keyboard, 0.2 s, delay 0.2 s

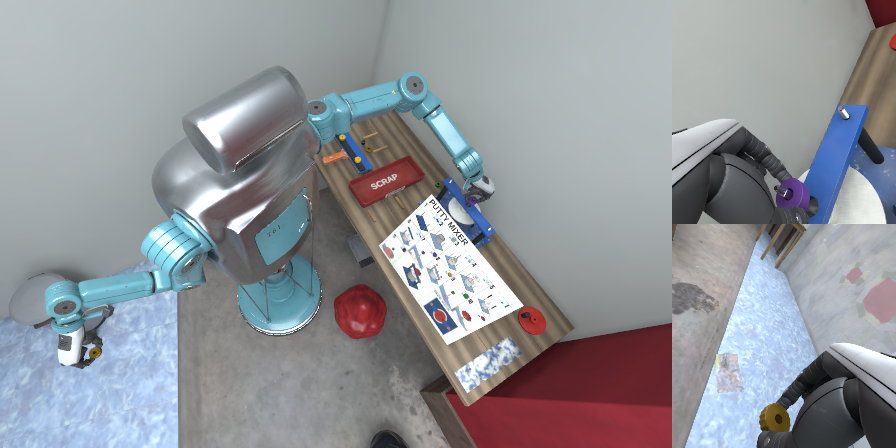R -608 1001 83, 0 100 1, -22 1 -98, 13, tips 16 27 124, 15 65 125, 7 45 63. L 576 931 604, 2 100 0, -100 2 2, 12, tips 13 -29 124, 16 -68 125, 6 -45 63. Base. Camera 1107, 7 88 46, 100 -8 0

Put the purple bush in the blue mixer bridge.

R> x13 L> f4 x12
